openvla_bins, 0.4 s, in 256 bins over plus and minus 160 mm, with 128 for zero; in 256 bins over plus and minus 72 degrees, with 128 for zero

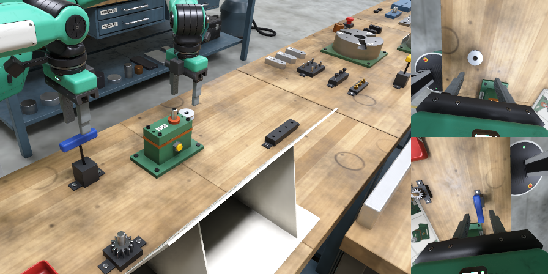R -264 -31 733, -8 81 58, -75 -43 50, 45. L -57 -115 986, -7 81 58, 75 43 -51, 70. Camera 580, 7 -81 -58

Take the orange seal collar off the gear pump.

128 128 128 128 128 128 105 120 142 58 128 128 128 163
